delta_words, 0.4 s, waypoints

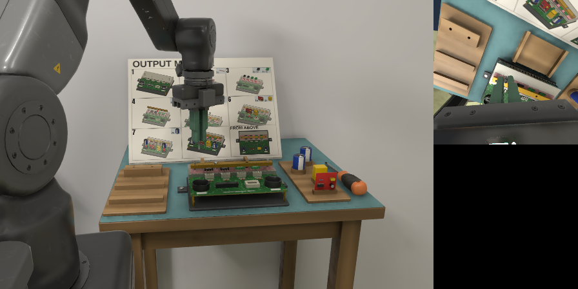R -42 248 840, -1 100 -1, 81 1 58, 7. Base. Camera 360, 0 30 95, 100 0 0

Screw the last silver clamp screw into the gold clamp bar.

R right 76 down 1 near 14 ccw 43 close 7 B500500500
